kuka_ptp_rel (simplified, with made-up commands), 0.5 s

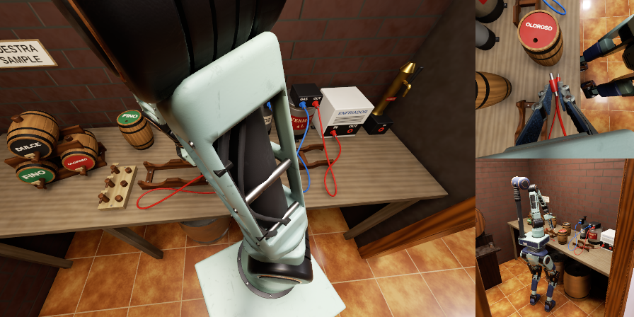R joints -57 14 -43 130 -14 48 120, 349 6 182, -4 -36 -93, -99 10 0, 16. Torso joints 370. Base. Head -26 52. Camera -12 103 700, 56 -27 -78, -44 -90 0

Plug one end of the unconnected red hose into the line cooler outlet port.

PTP_REL {A1 -2.30, A2 -22.70, A3 1.19, A4 -6.02, A5 -14.39, A6 22.28, A7 -4.96}
GRIP(0.0)
